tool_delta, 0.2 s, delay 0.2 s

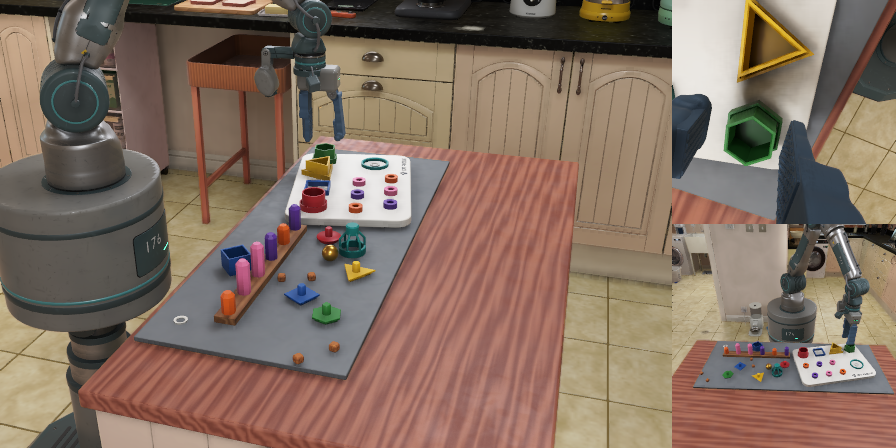R -54 574 1606, 0 100 0, -98 0 19, 51. Base. Camera 669, 0 44 90, 100 0 0

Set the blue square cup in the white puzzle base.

R555501486500500536500 B500500500
